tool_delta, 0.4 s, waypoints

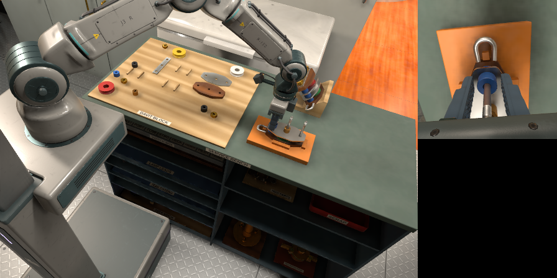R 268 710 693, 0 100 -1, 41 1 91, 33. Base. Camera 1585, 6 76 65, 100 -7 0

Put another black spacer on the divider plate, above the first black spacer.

R507499432
